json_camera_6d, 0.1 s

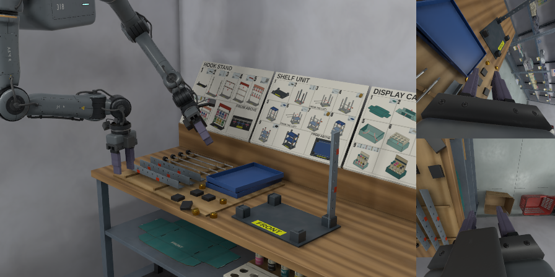R -279 98 1843, 4 96 27, -61 23 -76, 48. L -4 1 2022, 44 75 -49, -28 -41 -87, 32. Base. Camera 754, -1 -96 -28
{"right": {"position": [-0.279, 0.098, 1.843], "rotation": [0.789, 0.132, -0.599, -0.613, 0.233, -0.755], "gripper": 0.048}, "left": {"position": [-0.004, 0.001, 2.022], "rotation": [0.854, -0.519, -0.034, -0.282, -0.408, -0.868], "gripper": 0.032}, "base": [0.000, 0.000, 0.000]}

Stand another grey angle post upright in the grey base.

{"right": {"position": [-0.279, 0.098, 1.842], "rotation": [0.789, 0.132, -0.599, -0.613, 0.234, -0.755], "gripper": 0.048}, "left": {"position": [-0.003, 0.002, 2.021], "rotation": [0.853, -0.520, -0.033, -0.282, -0.408, -0.868], "gripper": 0.032}, "base": [-0.033, -0.036, 0.091]}
